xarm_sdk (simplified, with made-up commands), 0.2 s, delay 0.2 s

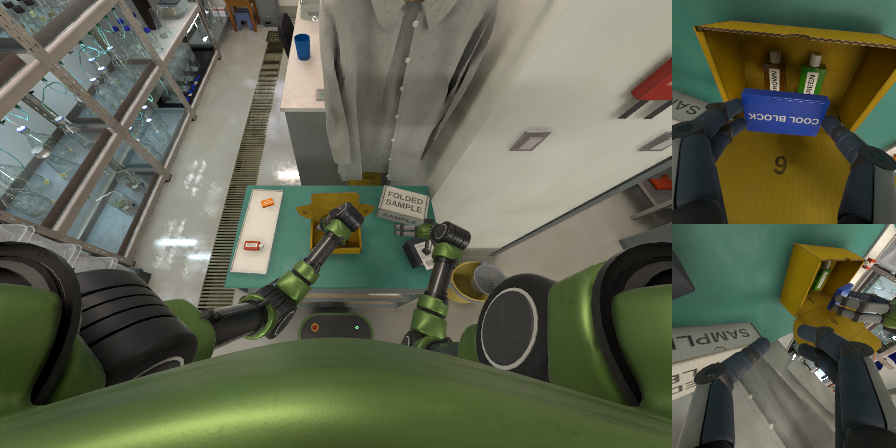R 478 -254 170, 40 65 -65, -34 76 55, 30, tips 0 -24 146, 12 23 147, -12 23 147. L 499 0 126, 30 -13 -95, 1 99 -14, 84, tips 0 51 145, 12 -51 147, -12 -50 147. Base. Head 0 63. Camera 96 -1 967, 45 0 -89, 0 -100 0
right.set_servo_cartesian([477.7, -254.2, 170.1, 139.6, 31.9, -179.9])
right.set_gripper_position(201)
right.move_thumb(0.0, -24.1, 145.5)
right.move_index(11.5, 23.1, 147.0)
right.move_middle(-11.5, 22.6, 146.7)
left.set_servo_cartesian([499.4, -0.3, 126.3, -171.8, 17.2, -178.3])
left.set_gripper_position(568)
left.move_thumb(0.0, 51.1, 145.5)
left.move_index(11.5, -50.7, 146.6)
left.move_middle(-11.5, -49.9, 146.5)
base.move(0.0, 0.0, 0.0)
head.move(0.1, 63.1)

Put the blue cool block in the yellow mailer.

right.set_servo_cartesian([477.7, -254.0, 170.1, 139.6, 31.9, -179.9])
right.set_gripper_position(202)
right.move_thumb(0.0, -23.8, 145.5)
right.move_index(11.5, 23.2, 147.0)
right.move_middle(-11.5, 22.7, 146.6)
left.set_servo_cartesian([506.0, -0.9, 70.1, -177.0, 12.8, -178.5])
left.set_gripper_position(468)
left.move_thumb(0.0, 36.7, 145.4)
left.move_index(11.5, -38.9, 146.6)
left.move_middle(-11.5, -37.4, 146.4)
base.move(0.0, 0.1, 0.0)
